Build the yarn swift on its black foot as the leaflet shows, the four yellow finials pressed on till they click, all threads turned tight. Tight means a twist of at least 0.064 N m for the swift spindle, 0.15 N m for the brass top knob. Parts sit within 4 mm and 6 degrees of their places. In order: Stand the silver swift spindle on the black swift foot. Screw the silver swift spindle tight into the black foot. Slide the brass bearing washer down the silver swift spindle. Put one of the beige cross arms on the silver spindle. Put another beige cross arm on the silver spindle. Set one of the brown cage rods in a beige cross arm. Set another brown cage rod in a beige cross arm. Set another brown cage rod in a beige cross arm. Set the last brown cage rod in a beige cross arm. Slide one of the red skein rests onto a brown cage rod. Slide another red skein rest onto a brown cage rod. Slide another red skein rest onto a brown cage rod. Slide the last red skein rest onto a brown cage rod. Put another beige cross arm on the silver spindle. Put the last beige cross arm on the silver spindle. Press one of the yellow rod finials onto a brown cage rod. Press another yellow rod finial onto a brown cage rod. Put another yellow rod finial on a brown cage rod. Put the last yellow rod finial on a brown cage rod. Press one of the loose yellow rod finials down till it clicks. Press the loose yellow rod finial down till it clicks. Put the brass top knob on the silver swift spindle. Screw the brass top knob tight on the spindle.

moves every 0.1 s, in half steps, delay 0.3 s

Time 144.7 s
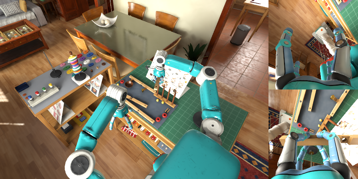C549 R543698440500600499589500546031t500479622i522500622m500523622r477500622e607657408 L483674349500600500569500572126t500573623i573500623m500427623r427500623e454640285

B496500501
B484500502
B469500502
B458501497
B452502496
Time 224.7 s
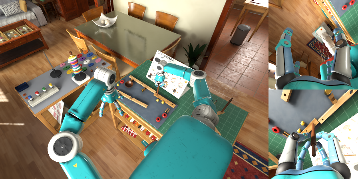C549 R553740469500600500569500573025t500481623i518500623m500519623r482500623e602673418 L471658359500600500569500573126t500573623i573500623m500427623r427500623e443626295

Rt500504500i495500500m500495500r505500500
Rt500504500i495500500m500494500r506500500
Rt500504501i500500499m500498500r501500500
Rt500502499i495500497m500495497r506500497
Rt500507495i487500493m500487492r513500492
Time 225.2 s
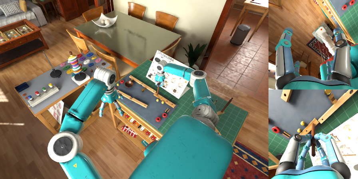C549 R553740469500600500569500573012t500487623i513500624m500513624r488500624e602673418 L471658359500600500569500573126t500573623i573500623m500427623r427500623e443626295

Rt500511492i481500489m500481488r519500488
Rt500509495i485500492m500486492r514500492
R502488499t500508496
R502464499
R510448488500498500500
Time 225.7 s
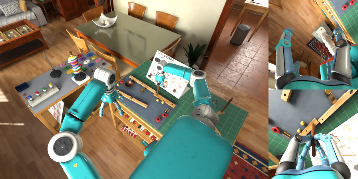C549 R553740469500600500569500573009t500489622i512500623m500511623r490500623e602673418 L471658359500600500569500573126t500573623i573500623m500427623r427500623e443626295

R524444472500494500500
R542444456500492500500
R557442439498488501500t500509495i485500492m500486492r515500492
R566442428498484501500i484500491m500485491r516500491
R570440426500484500500t500511494i482500490m500483490r517500490
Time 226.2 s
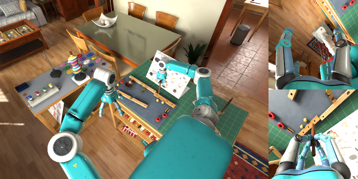C549 R556728466500600500567500575009t500488622i512500623m500511623r490500623e608667418 L471658359500600500569500573126t500573623i573500623m500427623r427500623e443626295

R566442428500486500500t500512493i480500488m500481489r519500488
R558448434498486501500
R547458447497488499500
R536470461497492499500m501482489
R522482477498496501500
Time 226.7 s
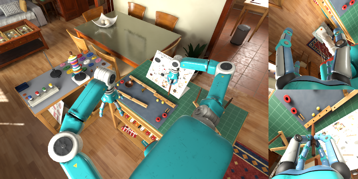C549 R575711446500600501555500584008t500489622i512500623m500510623r490500623e632642403 L472658359500600500569500573126t500573623i573500623m500427623r427500623e443626295

R511494490
hold
hold
hold
B498500500
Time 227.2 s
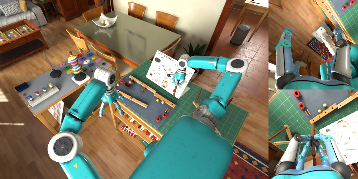C549 R580706440500600500552500586008t500489622i512500623m500510623r490500623e635634397 L472658359500600500569500573126t500573623i573500623m500427623r427500623e443626295

B491500500
B481500501
B472500501
B463500500
R504500495 B455500500
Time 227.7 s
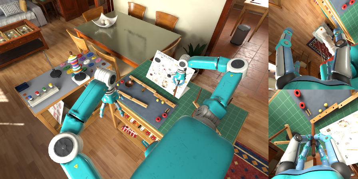C549 R582706438500600499551501586008t500489622i512500623m500510623r490500623e638634395 L474658357500600500569500573126t500573623i573500623m500427623r427500623e446626292

B448500501
B442500501
B437500502
B433500502
Rm501482489 B432500502
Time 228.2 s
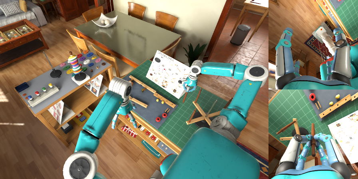C549 R599706422500600499551501586008t500489622i512500623m500510623r490500623e652634382 L490658341500600500568500573126t500573623i573500623m500427623r427500623e460626279

Rm501482489 B433500503
Rm501482489 B434500503
Ri480499489m501482489 B437500503
Ri480499489m501482489 B441500503
Ri480499489m502482489 B448500503
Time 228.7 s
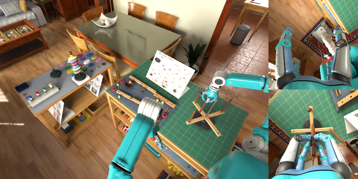C549 R625706398500600500551501586008t500489622i512500623m500510623r490500623e678634358 L517658315500600500568500573126t500573623i573500623m500427623r427500623e487626254

Ri480499488m502482489r519499488 B455500502
Ri480499488m502482489r519499489 B463500502
Ri480499488m502482489r519499489 B472500502
Ri480499488m502482489r519499489 B482500502
Ri480499488m502482489r519499488 B492501501
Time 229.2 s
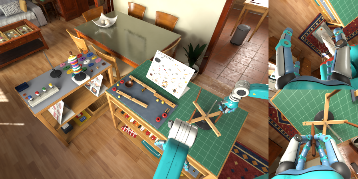C549 R646706378500600500550501586008t500489622i512500623m500510623r490500623e700634338 L538658296500600501568500574126t500573623i573500623m500427623r427500623e509626233

Ri480499488m502482489r519499488
Ri480499488m502482489r519499488
Ri480499488m502482489r519499488
Ri480499488m502482489r519499488
Ri480499488m502482489r519499488
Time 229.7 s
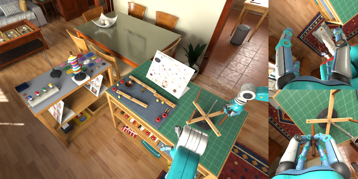C549 R650706375500600499550501587008t500489622i512500623m500510623r490500623e706634333 L542658292500600500567500574126t500573623i573500623m500427623r427500623e515626227

Ri480499488m502482489r519499488
Ri480499488m502482489r519499488
Ri480499488m502482489r519499488
Ri480499488m502482490r519499489
R503502496i480499488m502482490r519499489 B500500500
